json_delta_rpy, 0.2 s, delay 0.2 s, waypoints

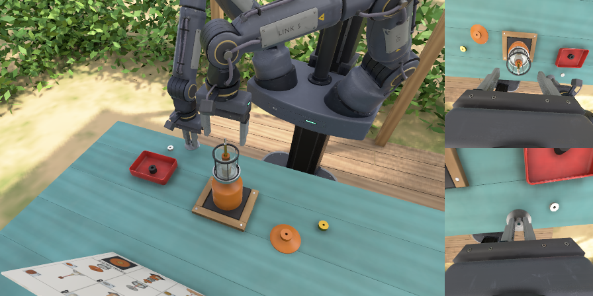R 440 -266 65, 0 0 -100, 21 -98 0, 17. L 532 -45 285, 0 0 -100, 21 -98 0, 82. Base. Camera 894 230 710, -55 -43 -72, -59 81 -4

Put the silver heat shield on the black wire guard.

{"right": {"position": {"x": 18.7, "y": 42.4, "z": 77.4}, "rotation": {"roll": 0.0, "pitch": 0.4, "yaw": -0.1}, "grip": 0.12}, "left": {"position": {"x": 35.4, "y": 34.2, "z": 7.9}, "rotation": {"roll": 0.0, "pitch": 0.0, "yaw": 0.1}, "grip": 0.42}, "base": {"forward": 0.2, "left": -0.5, "turn_left": 0.0}}
